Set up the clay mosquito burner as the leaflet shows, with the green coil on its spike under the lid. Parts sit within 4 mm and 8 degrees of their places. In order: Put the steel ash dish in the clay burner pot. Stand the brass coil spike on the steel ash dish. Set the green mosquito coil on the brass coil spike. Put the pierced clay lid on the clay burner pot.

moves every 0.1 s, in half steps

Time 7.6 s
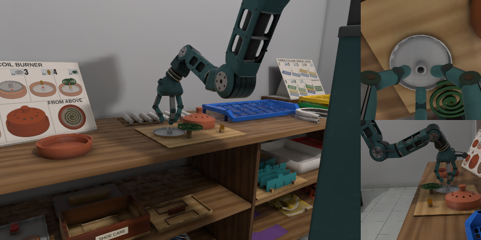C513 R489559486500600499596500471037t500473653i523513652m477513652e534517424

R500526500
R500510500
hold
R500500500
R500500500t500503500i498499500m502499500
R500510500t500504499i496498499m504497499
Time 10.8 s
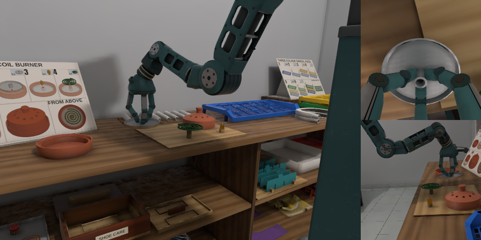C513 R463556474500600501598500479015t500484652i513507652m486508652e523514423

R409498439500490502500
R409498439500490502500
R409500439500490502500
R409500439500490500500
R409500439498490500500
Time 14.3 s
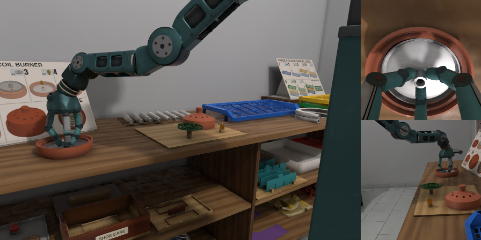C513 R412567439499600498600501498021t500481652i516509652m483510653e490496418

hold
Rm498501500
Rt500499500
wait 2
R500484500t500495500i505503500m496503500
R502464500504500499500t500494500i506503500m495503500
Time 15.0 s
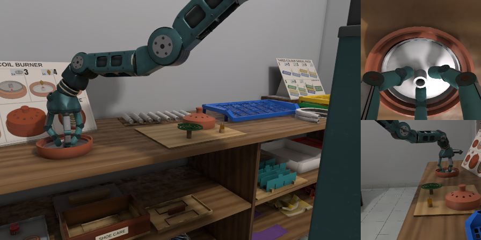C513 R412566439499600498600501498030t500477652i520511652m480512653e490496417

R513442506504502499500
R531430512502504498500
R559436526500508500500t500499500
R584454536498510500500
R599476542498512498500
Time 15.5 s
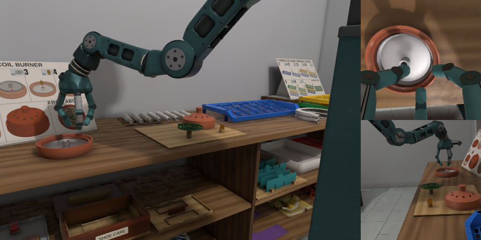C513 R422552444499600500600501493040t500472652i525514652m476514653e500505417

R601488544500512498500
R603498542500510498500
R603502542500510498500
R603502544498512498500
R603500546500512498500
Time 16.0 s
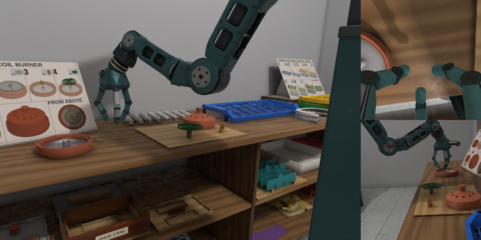C513 R449550455500600500598500483040t500472652i525514652m476514653e518514417

R603500544500512498500
R601502544500512498500
R601502542500510500500
R601500544500510500500
R603500544500512498500
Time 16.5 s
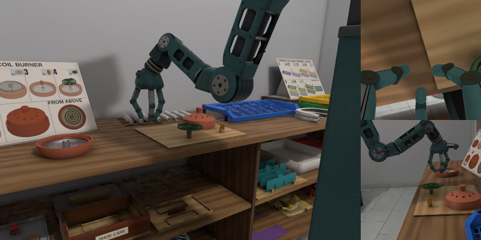C513 R475550467499600500596501473040t500472652i525514652m476514653e532518416

R601500544500512498500
R601502544500512498500
R601500544500512498500
R603500542500510498500
R603500542500510498500
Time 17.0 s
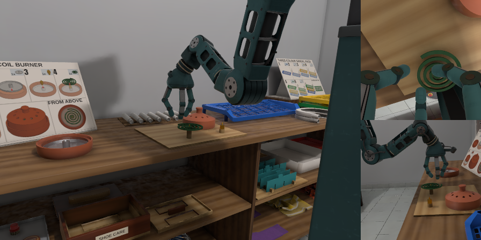C513 R501550478499600500593500463040t500472652i525514652m476514653e540520416

R603500544500512498500
R601500544500512500500
R601504544500512500500
R601506544500512498500
R597512542500510498500
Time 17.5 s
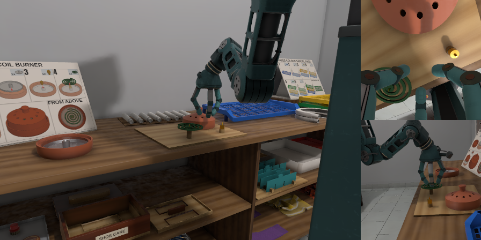C513 R527551490499600500589500453040t500472652i525514652m476514653e547519421

R588520538500510498500
R563526527
R536528515
R513518506
hold
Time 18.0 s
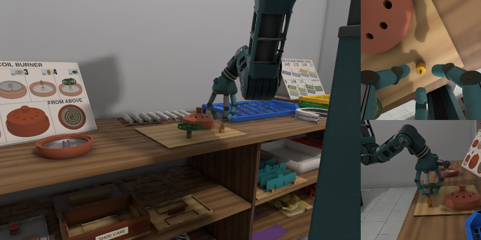C513 R542556496500600500586500450040t500472652i525514652m476514653e551518424

hold
hold
hold
R500508500t500503500i498499500m503498500
R500518500t500505500i496498500m505497500
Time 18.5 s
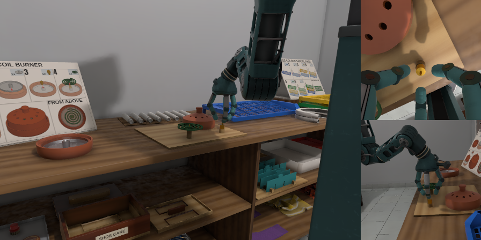C513 R542557496500600500586500450038t500473652i524514652m477513653e551518424

R500530498t500505500i496498500
R498534498t500505500i496498500m505497500
R498530500t500505500i496498500m505497500
R500522500t500505500i496498500m505497500
R500512500t500505500i496497500m505497499
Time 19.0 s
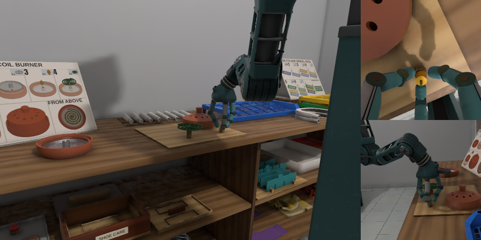C513 R541564496500600500586500450022t500481652i518510653m484509653e551518422

Rt500505500i496497500m505497499
Rt500505500i496497500m505497500
Rt500505500i495497500m501500500
Rt500500499i495497500
Rt500503498i496498498m505497497
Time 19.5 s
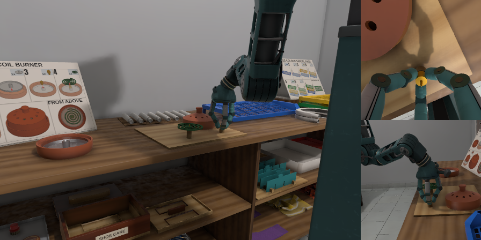C513 R541564496500600500586500450015t500484653i514508654m486508653e551518422

R500498500t500507497i493496496m510494495
R500488500t500508497i493496495m511494495
R500476500
R494458497
R483444492500498500500m509494495
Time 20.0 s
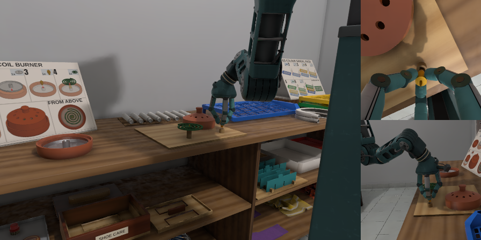C513 R541558495500600500586500450013t500485653i514508652m487507653e551518423

R454444480500494500500
R427452470500490500500
R407470459498488500500i492495496m510494495
R399484456498490502500t500508496i491495495m511493494
R395494455500490502500t500509495i490494494m512492493
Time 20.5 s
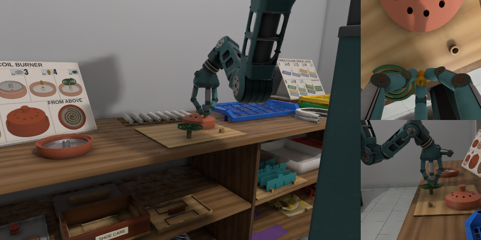C513 R520550486500600500590500457013t500486652i513508652m487507653e545519420

R395498455500488500500
R395500455500488500500t500508497i491495496m510493495
R395500455500488502500t500508496i491495495m511493494
R395500455500488502500t500508497i492496496m510493495
R395500455500488502500t500506497i493496496m509494495
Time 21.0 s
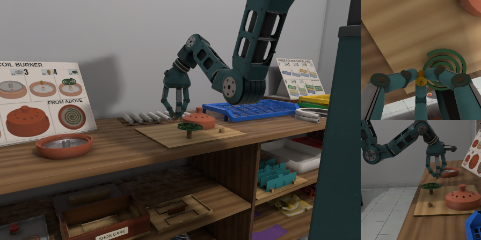C513 R493549475501600500594500467013t500486652i513508652m487507653e538519416

R395500455500488502500m509494495
R395498455500488502500t500507497i492496496m510493495
R395498455500490502500t500508496i491495495m511493494
R395500455500490500500t500509496i490494495m512492493
R395498455500488500500m512492493
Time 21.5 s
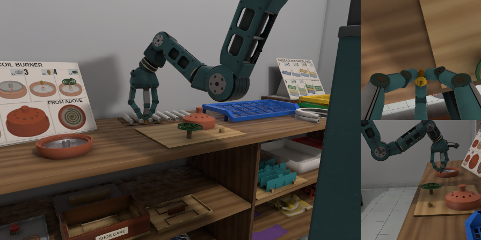C513 R466549463501600500597499477013t500486652i513508652m487507653e528517416

R395498455500488502500m512492493
R397500456500488502500m512492494
R397500456500488502500m512492494
R395498455500488502500m512492494
R395498455500488502500m512492493
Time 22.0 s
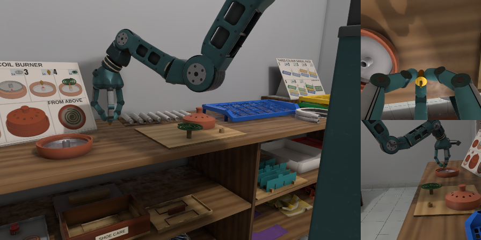C513 R439549451500600500599500487013t500486652i513508652m488507653e513512417

R395502455500488502500
R397504456500490502500
R401510456500490502500m511492493
R410518462500490502500m511492493
R435526473m511492493
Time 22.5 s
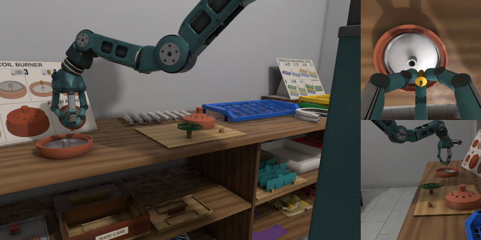C513 R414552440500600500600500497013t500486652i513508652m488507653e495500417

R464526485m511492493
R487518494m511492493
R496506499m511492493
Rm511492493
Rm511492494
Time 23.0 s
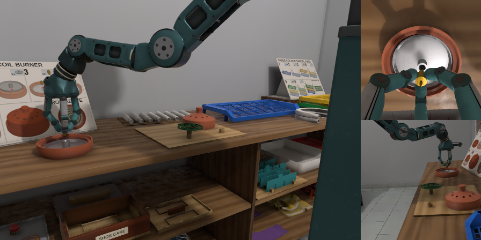C513 R411555439500600500600500497013t500486652i513508652m488507652e491497416

R502502500m511492494
R504510503498498502500m511491494
R503520505495500503500m512491493
R503526505m512491493
R502526502m511491493
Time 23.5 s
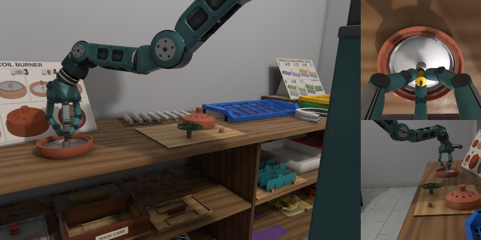C513 R412560439498600498600502497013t500486652i513508652m487507653e492498417

R500522500m511491493
R500518500i490495495m511491493
R500510500m511491493
Rm511491493
R500500500m511491493
Rm511491493
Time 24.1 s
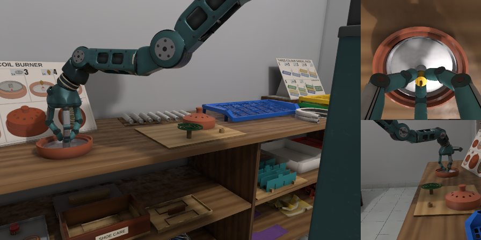C513 R412563439498600498600502497013t500486652i513508652m488507653e492498417

Rt500507497i492496496m508493495
Rt500502499i497499499m503498499
Rt500499500i501500500m499500500
Rt500499500i501501500m499501500
Rt500498500i502501500m499501500
Rt500498500i502501500m498501500
Rt500496500i503502500m497502500
Ri502501500m496502500
hold
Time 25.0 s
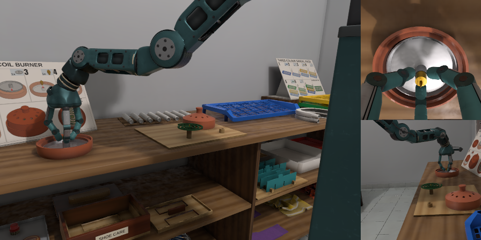C513 R412563439498600498600502497023t500480653i517510652m483510653e492498417

hold
hold
hold
R500482500502498498500t500495499i505503500m496502499
R502462500505500497500t500489499i509505500m491505499
R514450504t500485500i513508500m487507500
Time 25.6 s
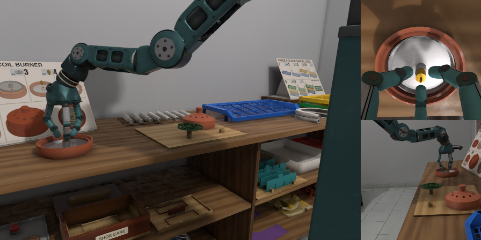C513 R412559439499600499600501497033t500475652i521512652m479512652e492498417

R535454511502502498500t500483500i515509500m485509500
R567464525500504498500t500483500i516509500m484509500
R592478535500506498500t500482500i517510500m484509500
R608490539498506500500t500482500i517510500m484509500
R612496539500506500500t500485500i515508500m486508500
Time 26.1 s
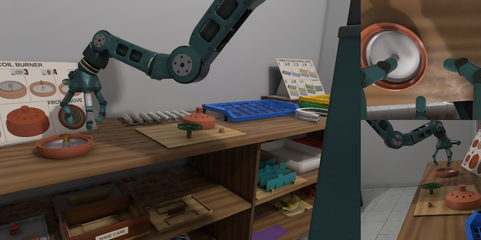C513 R429551446499600500600501493087t500447652i545526653m456526653e505508417

R612500539500506498500
R612502539500506498500
R611502541498506498500
R611502541498506498500t500499500
R609500541500506498500
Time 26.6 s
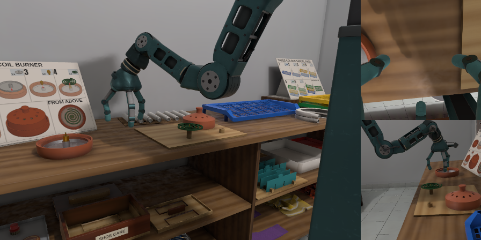C513 R458551456499600500599501488107t500438652i554531653m447531653e524516416

R612502539500506498500
R612502539500506498500
R612502539500506498500
R609502541500506498500
R609502541500506498500
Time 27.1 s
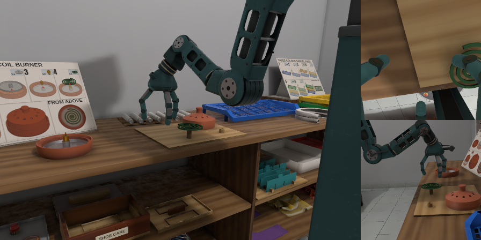C513 R486551467499600500598501483107t500438652i554531653m447531653e537520413

R606506539500506498500
R600512536500506498500
R575518526
R548520517
R521514509
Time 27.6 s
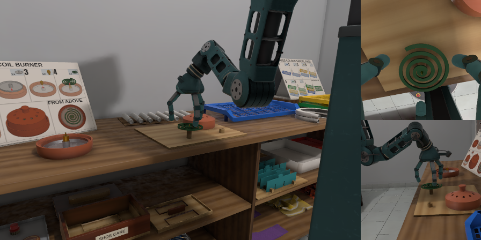C513 R508554475500600500598500479107t500438652i554531653m447531653e543521412

R506506503500502500500
hold
hold
R500508498500500498500t500504500i498499500m502499500
R501518496i497498500m503498500
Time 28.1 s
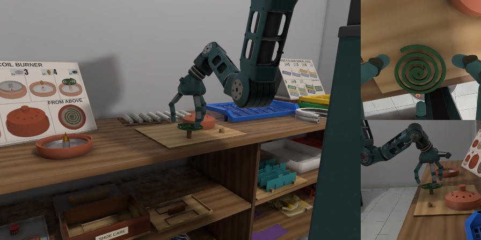C513 R509556475500600500598500478107t500438652i554531653m447531653e544521412

R501524496t500507500i492495500m508495500
R500522498t500499500i499500500m501500500
R500514500t500503500i495497500m505497500
Rt500499500i502501500m498501500
Rm498501500
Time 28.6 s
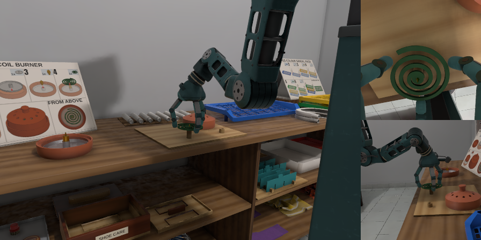C513 R509560475500600500598500478097t500443652i549528653m451528653e544521410

hold
Rt500502500i497498500m503498500
Rt500505500
Ri496498500
Rt500505500i496498500m504498500
Rt500505500i496498500m500500499
Rt500500501i499500500
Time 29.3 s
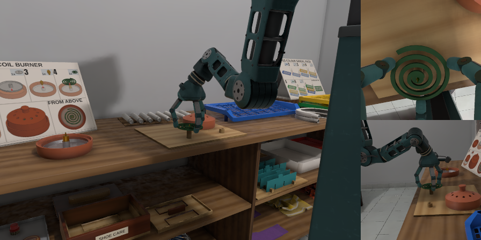C513 R509560474500600500598500478090t500448652i546527653m453527653e544521410

Rt500503500i495497500m505497500
Rt500504499i494497499m508496500
Rt500505499
hold
Ri495497500
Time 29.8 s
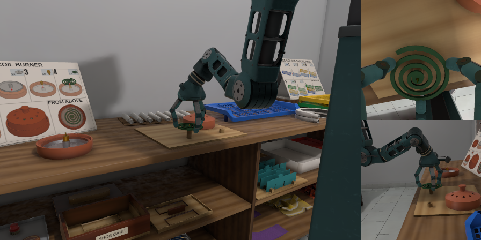C513 R509560475500600500598500478088t500448652i545526652m454527652e544521410

hold
hold
R500488500
R498474500
R486466496500498500500
R467466489
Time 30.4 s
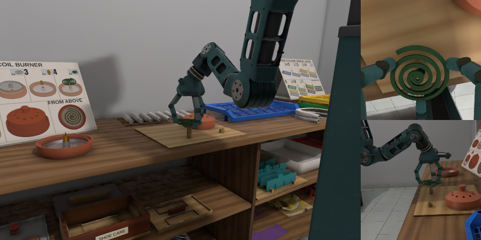C513 R507555474500600500598500479088t500448652i545526652m454527652e543521411

R436472477500496500500
R410480467500494500500
R394490461498494502500
R390496461498494502500
R390500461500494500500
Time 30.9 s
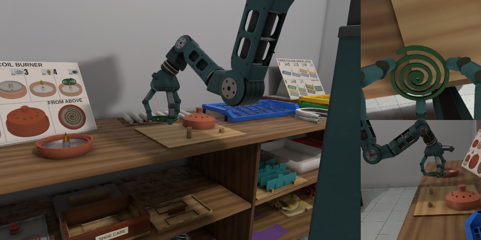C513 R483551465500600499599499484088t500448652i545526652m454527652e537520413

R390500461502494500500
R390500461500494502500
R390498461500494502500
R390498461500494502500
R391500459500494502500
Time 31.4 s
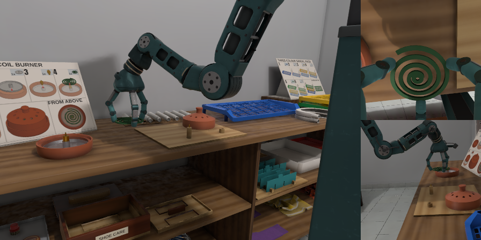C513 R455551455501600500599499489088t500448652i545526652m454527652e523516416

R390500461500494502500
R390500461500494502500
R390498461500492502500
R390500461500492502500
R394502463502494502500
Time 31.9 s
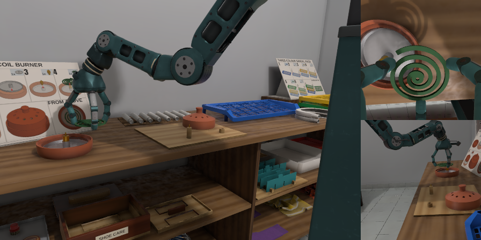C513 R427552444501600499600499495088t500448652i545526652m454527652e505508417

R402506464500496502500
R425510474500496502500
R452512483
R479510493
R494504499
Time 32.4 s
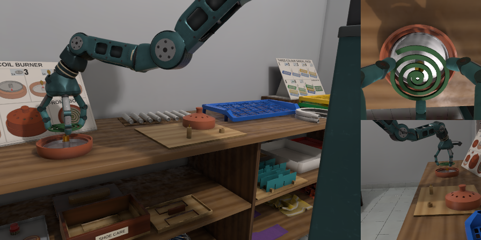C513 R412554439500600500600500497088t500448652i545526652m454527652e492498416

Rm506495500
Rm506495500
Rm506495500
R502508502m505495500
R501518504502500500500m505495500
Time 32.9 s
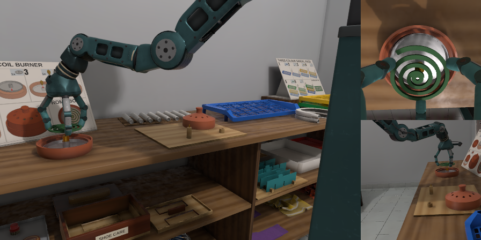C513 R412555439500600500600500497088t500448652i545526652m454527653e492498416

R501522504m506495500
R502522502m506495500
R500520500m506495500
R500518500m506495500
Rm506495500
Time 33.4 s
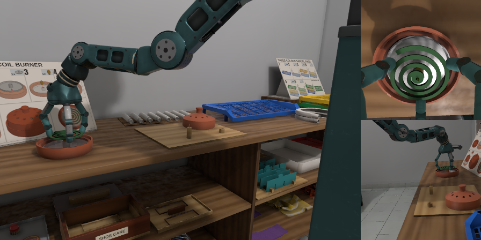C513 R413560440500600500600500497088t500448652i545526652m454526653e492498416

R500502500m505495500
Rm506495500
Rm506495500
Rt500504500i496498500m504496500
Rt500501500i499499500m501499500
Rt500499500i501500500m499500500
Rt500499500i501501500m499501500
Rt500498500i502501500m498501500
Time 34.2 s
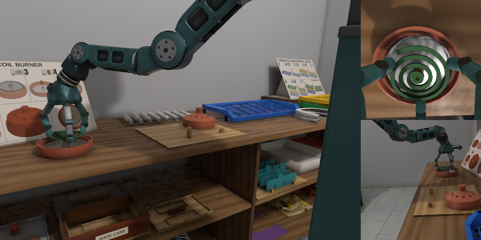C513 R413560440500600500600500497091t500446652i546527653m453527653e492498416

Rt500497500i502501500m498501500
Rt500494500i505503500m495503500
Rt500492500i507504500m493504500
Rm495503500
Ri504502500
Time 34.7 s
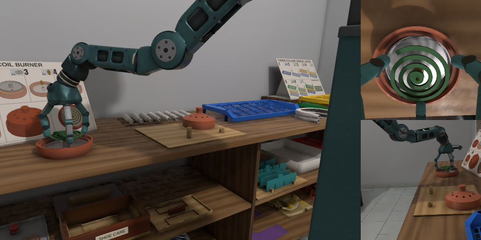C513 R413560440500600500600500497108t500438652i553531653m446531653e492498416

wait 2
R500498500m499500499
R500488500
R500476500
R500466500
R502464500
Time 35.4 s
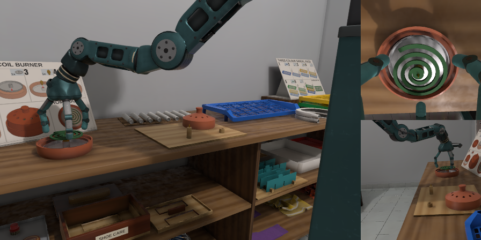C513 R413556440500600500600500497109t500437652i554531653m446531652e492498416

R502474500
hold
hold
hold
R503482505t500506500i496498500m505497500
